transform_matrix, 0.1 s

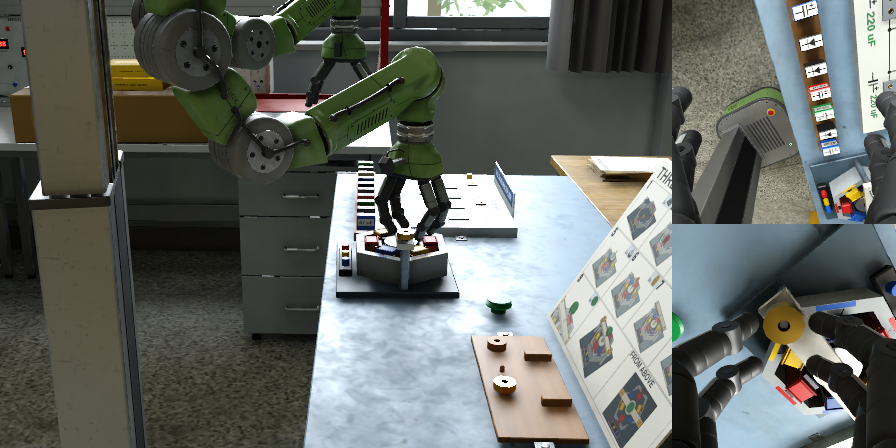R 416 -53 120, 0 -1 -100, -68 73 0, 35, tips 19 -25 147, 18 26 147, -18 25 146, -18 -25 146. L 390 442 241, 0 0 -100, 88 -48 0, 126, tips 18 74 147, 18 -74 147, -18 -74 147, -18 74 147. Base. Camera 66 -1301 574, 16 93 -33, 98 -17 0
right matrix: -0.735 -0.679 -0.003 0.416 -0.679 0.735 -0.006 -0.053 0.006 -0.002 -1.000 0.120; gripper: 0.035; thumb: 0.019 -0.025 0.147; index: 0.018 0.026 0.147; middle: -0.018 0.025 0.146; ring: -0.018 -0.025 0.146
left matrix: 0.478 0.878 -0.001 0.390 0.878 -0.478 0.000 0.442 -0.001 -0.001 -1.000 0.241; gripper: 0.126; thumb: 0.018 0.074 0.147; index: 0.018 -0.074 0.147; middle: -0.018 -0.074 0.147; ring: -0.018 0.074 0.147
base: 0.000 0.000 0.000

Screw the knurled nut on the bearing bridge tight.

right matrix: -0.313 -0.950 0.000 0.409 -0.950 0.313 -0.007 -0.048 0.007 -0.002 -1.000 0.121
left matrix: 0.478 0.878 -0.001 0.390 0.878 -0.478 0.000 0.442 0.000 -0.001 -1.000 0.241
